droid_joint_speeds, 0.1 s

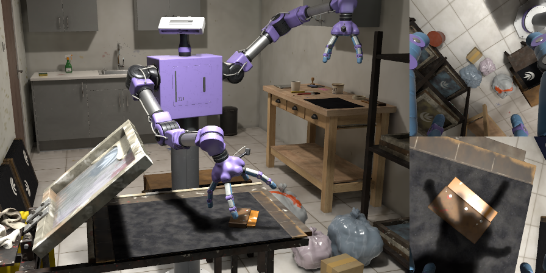R joints 52 -4 52 61 -116 87, 778 -100 110, 11 43 -90, 76 -62 -20, 195, tips 0 -133 163, 133 0 164, 0 133 164, -133 0 164. L joints 1 131 71 -98 130 -151, 433 662 578, 0 0 -100, 0 -100 0, 195, tips 0 110 179, 110 0 179, 0 -110 179, -110 0 179. Camera 2273 -980 795, -87 42 -25, 44 90 -1

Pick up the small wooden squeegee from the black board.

[0.19, -0.29, -0.31, -0.71, -0.21, 0.10, 0.00, 0.000, 0.000, 0.000, 0.000, 0.000, 0.000, 0.000, 0.000, 0.000, 0.000, 0.000, 0.000, 0.00, 0.00, 0.00, 0.00, 0.00, 0.00, 0.00, 0.000, 0.000, 0.000, 0.000, 0.000, 0.000, 0.000, 0.000, 0.000, 0.000, 0.000, 0.000]
